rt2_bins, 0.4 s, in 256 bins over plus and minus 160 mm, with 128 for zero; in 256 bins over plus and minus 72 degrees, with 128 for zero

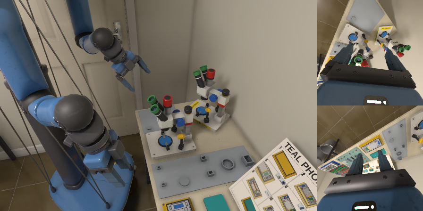R 396 -390 299, 32 0 -95, 0 100 0, 44. L 351 53 302, 50 16 -85, 54 71 45, 94. Base. Camera 543 -684 801, -11 75 -65, 99 14 -1

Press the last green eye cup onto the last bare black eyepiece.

1 128 128 128 128 128 128 136 128 128 128 128 128 128 0 128 128 128
